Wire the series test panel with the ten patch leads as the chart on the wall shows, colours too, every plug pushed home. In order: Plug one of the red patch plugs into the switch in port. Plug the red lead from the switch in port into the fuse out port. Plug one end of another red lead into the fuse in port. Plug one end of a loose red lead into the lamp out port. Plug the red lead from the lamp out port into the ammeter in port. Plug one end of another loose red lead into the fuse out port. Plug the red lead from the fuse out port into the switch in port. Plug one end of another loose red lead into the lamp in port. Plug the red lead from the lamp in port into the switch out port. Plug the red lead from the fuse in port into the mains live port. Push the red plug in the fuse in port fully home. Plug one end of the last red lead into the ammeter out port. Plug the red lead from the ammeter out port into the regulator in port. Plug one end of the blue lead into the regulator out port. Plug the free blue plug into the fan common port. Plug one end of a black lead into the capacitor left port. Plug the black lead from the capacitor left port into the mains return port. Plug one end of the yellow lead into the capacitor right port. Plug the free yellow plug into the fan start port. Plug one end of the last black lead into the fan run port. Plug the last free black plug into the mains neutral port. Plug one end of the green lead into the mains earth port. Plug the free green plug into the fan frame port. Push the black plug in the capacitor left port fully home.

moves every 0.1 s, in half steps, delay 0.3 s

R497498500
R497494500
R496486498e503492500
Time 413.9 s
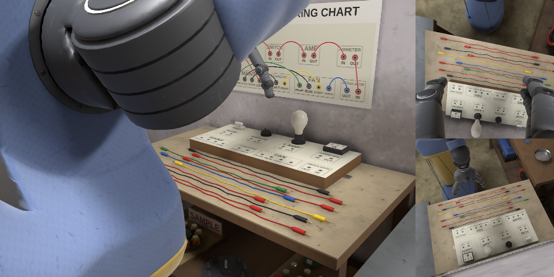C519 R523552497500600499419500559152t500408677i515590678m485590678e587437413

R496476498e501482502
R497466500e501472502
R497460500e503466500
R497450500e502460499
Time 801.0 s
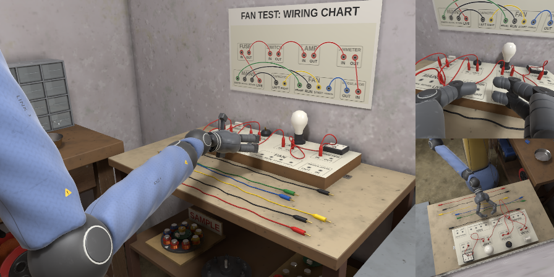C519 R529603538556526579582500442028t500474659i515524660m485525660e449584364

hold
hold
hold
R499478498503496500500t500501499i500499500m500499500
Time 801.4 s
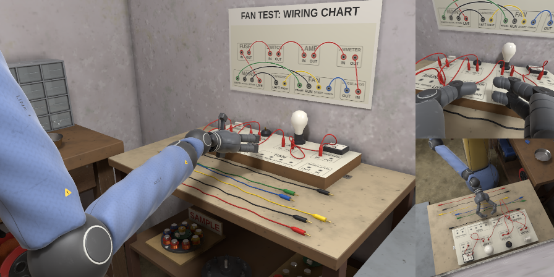C519 R529603538556526579582500442028t500474659i515524660m485525660e449584364

R500460500504490499500t500505497i500496498m500495498
R502452506510476499500t500501499i500499500m500498499
R503452516514462501500t500506498i500495499m500495498e581454469
R504462523517448501500t500500501i500500501m500500501e600442479
R502472530520440502500t500504499i500496499m500496499e603438502
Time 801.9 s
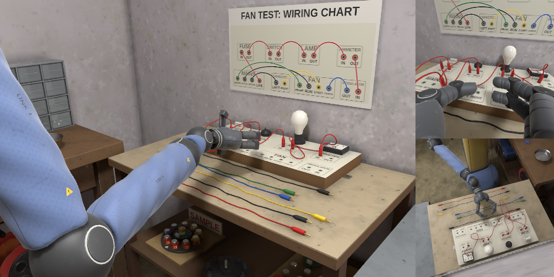C519 R529598538551523583585501447024t500476657i515522659m485523659e454581360

R500482534520438502500t500498501i500502501m500502501e601438527
R498486535517438499500t500498501e598440554
R496490532513446497500e580450571
R496490529510452497500m500501501e573450580
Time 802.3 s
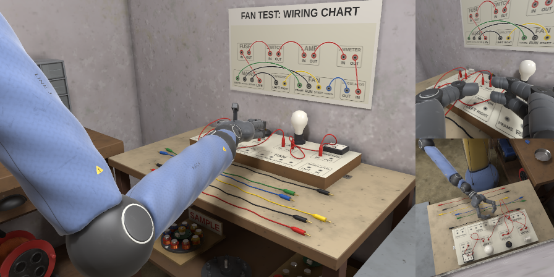C519 R529591545516511598598506483019t500479657i515520659m485520659e475569361

R492492528507456496500
R493492526503462495500
R492492525500464494500
R494492524499466493500
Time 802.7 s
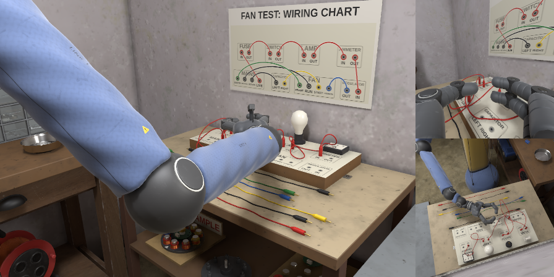C519 R527590552478501598598504521024t500476658i515522660m485523660e490559376

R492492522496470493500
R491492521494472490500
R490492519493472488500
R490490519491472486500
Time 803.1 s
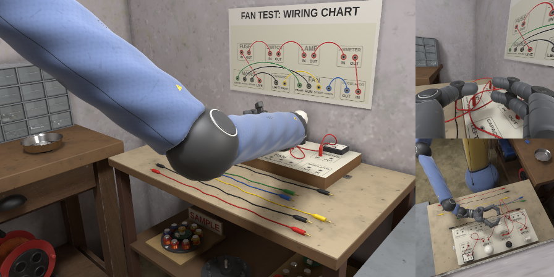C519 R526589557455501589589500545024t500476658i515522660m485522660e502546394

R490490519487472485500
R487488519485472482500
R485486520482472476500
R486486517480474473500
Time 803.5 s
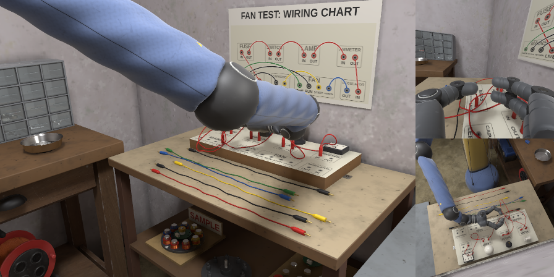C519 R523589561438509578578496563024t500476658i515522660m485522660e511529412

R486484517476474468500
R480484517471472462500
R480482517467472455500
R477482516465472446500
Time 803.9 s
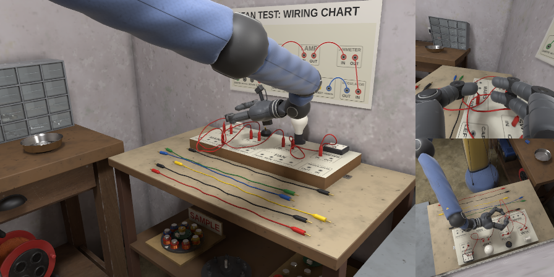C519 R521588565428530562563493577024t500476658i515522660m485522660e516509431

R476484515463474440500e487388587
R475486511464478439500e482398578
R476488509467482436500
R476490509469484435500
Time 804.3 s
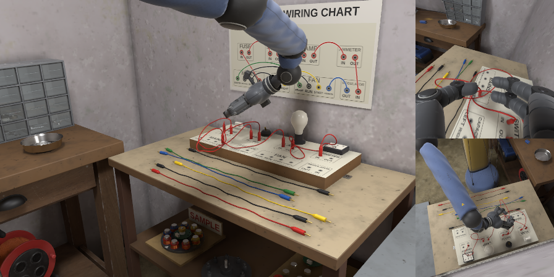C519 R518586568435566537544493590024t500476658i515522660m485522660e517486446

R480494507471488438500
R484496506479492447500
R485500504485492458500
R488502502490494469500
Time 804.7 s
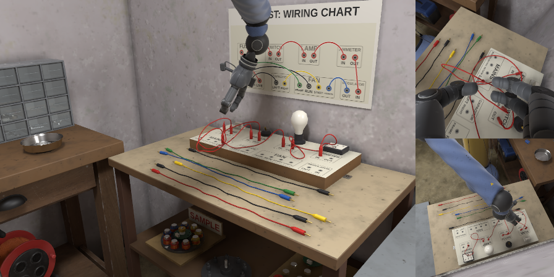C519 R514586569469595512530498595024t500476658i515522660m485522660e513469458

R491504502493496480500
R494504500495498488500
R494502500
R496500501500500497500
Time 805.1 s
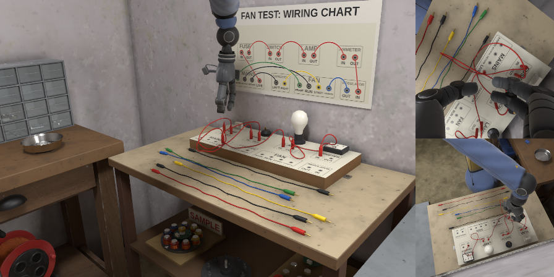C519 R513586570494600502526499597024t500476658i515522660m485522660e509465464

hold
hold
hold
hold
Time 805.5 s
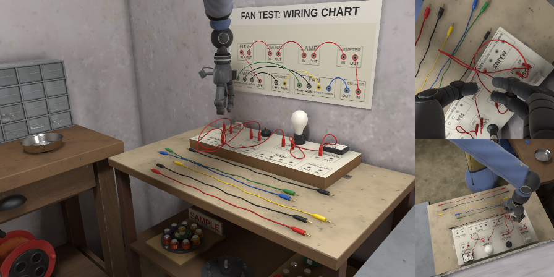C519 R513588570500600500525500597024t500476658i515522660m485522660e508465466

hold
Re492498509
R495498497
hold
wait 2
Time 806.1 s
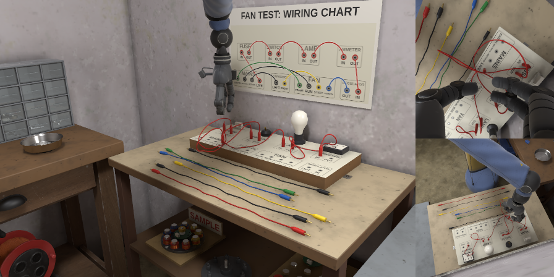C519 R513588570500600500525500597024t500476658i515522660m485522660e507464467

R498502501500468500500
R497508503500438500500
R494510505500430500500
R495512504499430498500e481494524
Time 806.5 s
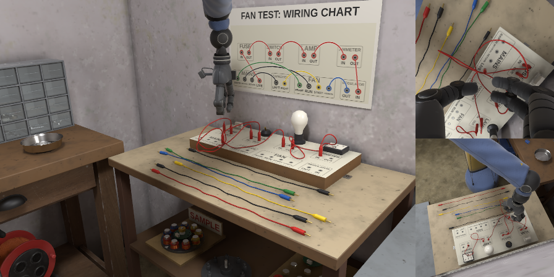C519 R513588570500600500525500597024t500476658i515522660m485522660e508464466

R495512504500430497500e482488523
R495510504502432499500e485490520
R497510505500430500500e479494525
R497512503500434500500e482500523
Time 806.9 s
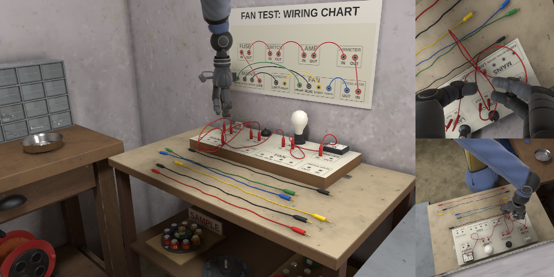C519 R513592571500600500468500595024t500476658i515522660m485522660e505461470

R497504503500462500500e484500516
R496498498500488500500
R496496498
hold
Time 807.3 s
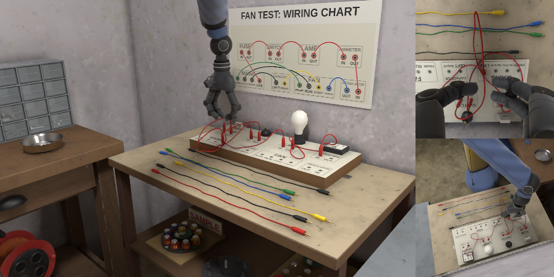C519 R513594572500600500427500568024t500476658i515522660m485522660e502458473

hold
hold
R499524498
R500550497
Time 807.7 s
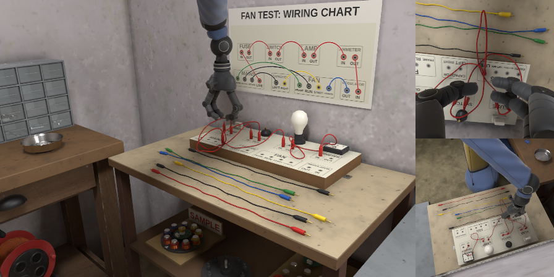C519 R512594572499600500425499566024t500476658i515522660m485522660e503458473

R497560497
R496554498500500497500
R496544498
R497534497
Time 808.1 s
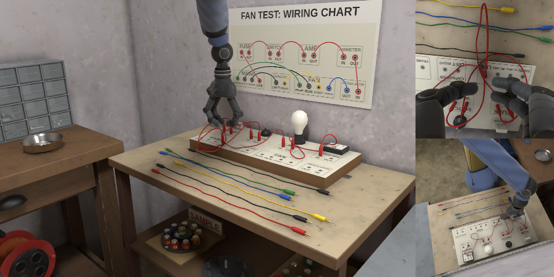C519 R513604571499600500425499566024t500476658i515522660m485522660e501464475

R499520498
R497510497
R497502500
hold
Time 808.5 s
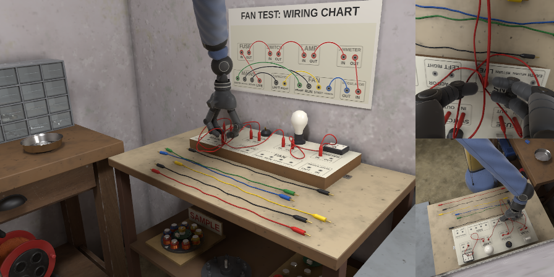C519 R513612571500600500425500566024t500476658i515522660m485522660e499471476

hold
R496496498t500505500i500496500m500496500
Ri500495500m500495500
Rt500505500m500495500
Rt500503500i500495500m500495500
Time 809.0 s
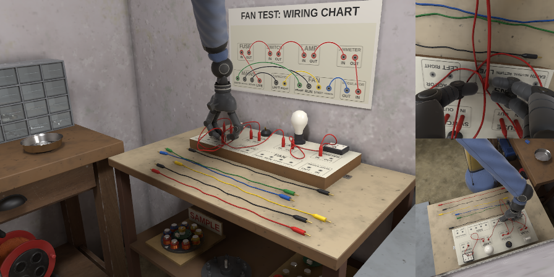C519 R513613571500600500425500566024t500476658i515522660m485522660e499471476

Rt500503500i500495500m500495500
Rt500503500i500495500m500495500
Rt500503500i500495500m500495500
Rt500504500i500501500m500495500
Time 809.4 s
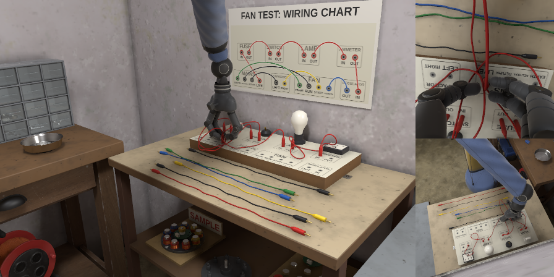C519 R513613571500600500425500566012t500482658i515517660m485516660e499471476

Rt500504500i500501500m500495500
Rt500499500m500495500
Rm500495500
Rm500495500
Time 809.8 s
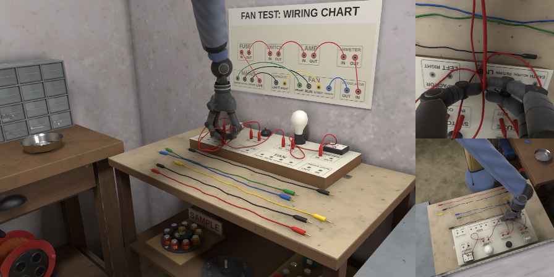C519 R513613571500600500425500566005t500485659i515514660m485511660e499471476

Rt500503499i500498499m500498499
Rt500510495i500493496m500495496
Rt500516491i500488493m500491493
R499502498t500515491i500487493m500490493
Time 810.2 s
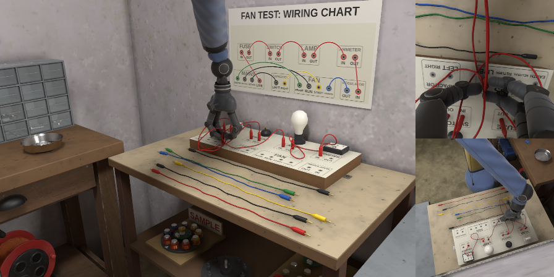C519 R513613571500600500425500566004t500484659i515515660m485505660e499471476

R500506497t500513492m500493496
R499510498t500514492i500485493m500494497
R499514498t500515491i500483492m500493496
hold
